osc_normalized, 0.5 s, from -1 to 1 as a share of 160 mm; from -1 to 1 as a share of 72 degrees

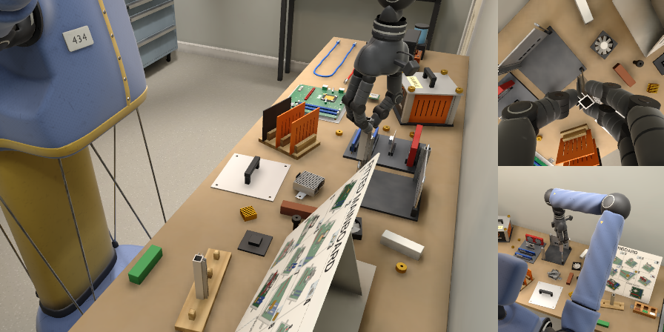R 784 65 226, -2 -2 -100, -71 -70 2, 4, tips 0 -13 176, 15 14 177, -15 13 178. Base. Camera 836 -772 662, -30 76 -57, 93 37 1

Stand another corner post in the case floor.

[0.005, 0.002, -0.313, -0.005, 0.002, 0.007, 1.00, 0.000, 0.000, 0.000, 0.000, 0.000, 0.000, 0.000, 0.000, 0.000, 0.000, 0.000, 0.000]
